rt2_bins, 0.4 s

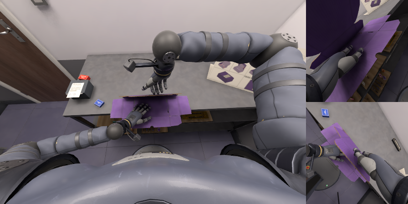R 349 -39 1027, -49 -13 -86, 83 22 -51, 0, tips 65 96 79, 24 80 105, 5 84 111, -13 79 106, -32 69 91. L 340 59 766, 10 -21 -97, -85 48 -19, 49, tips 68 -87 86, 34 -145 94, 6 -158 96, -23 -149 92, -49 -124 82. Base. Head -3 60. Camera 115 -3 1404, 50 -3 -87, -5 -100 0

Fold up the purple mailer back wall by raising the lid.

0 128 128 63 132 111 128 255 128 128 128 127 128 128 128 128 128 128 128 128 128 128 128 128 128 128 128 128 128 123 128 128 128 128 128 128 128 126 125 128 128 129 128 128 128 128 128 128 128 128
